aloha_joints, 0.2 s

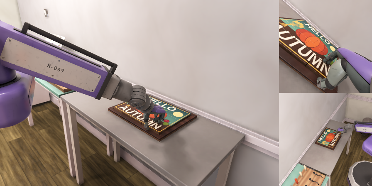R joints 1 61 20 42 -28 -57, 602 65 765, 9 7 -99, 91 41 11, 55, tips 15 12 122, 23 81 123, 6 83 123, -8 29 72, -17 31 63. Torso joints 692. Base. Camera 230 -632 1258, 36 84 -40, 92 -39 2
[0.018, 1.071, 0.020, 0.732, -0.482, -0.989, 0.59, 0.015, 0.012, 0.122, 0.023, 0.081, 0.123, 0.006, 0.083, 0.123, -0.008, 0.029, 0.072, -0.017, 0.031, 0.063, 0.692, 0.000, 0.000, 0.000]

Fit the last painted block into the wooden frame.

[0.020, 1.078, 0.018, 0.724, -0.488, -0.981, 0.61, 0.015, 0.012, 0.122, 0.023, 0.083, 0.123, 0.006, 0.083, 0.123, -0.008, 0.030, 0.075, -0.017, 0.031, 0.066, 0.692, 0.000, 0.000, 0.000]
